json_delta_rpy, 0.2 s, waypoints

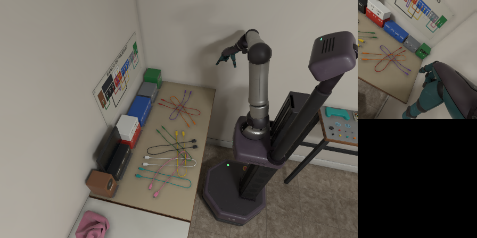R 271 -400 354, 0 0 -100, 100 0 0, 72, tips 15 -12 123, 15 106 124, 6 44 75, -10 40 66, -21 39 60. Base. Camera 302 793 1220, 15 -61 -78, -97 -23 0

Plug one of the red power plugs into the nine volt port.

{"arm": {"position": {"x": -0.3, "y": 0.5, "z": 0.2}, "rotation": {"roll": 0.0, "pitch": -0.1, "yaw": 0.0}, "thumb": {"thumb_x": -0.2, "thumb_y": 0.3, "thumb_z": 0.1}, "index": {"index_x": 0.2, "index_y": 0.1, "index_z": 0.4}, "middle": {"middle_x": 0.0, "middle_y": 0.2, "middle_z": 0.1}, "ring": {"ring_x": -0.1, "ring_y": 0.0, "ring_z": -0.2}, "little": {"little_x": 0.2, "little_y": 0.0, "little_z": 0.0}}, "base": {"forward": 17.9, "left": -13.0, "turn_left": 0.2}}
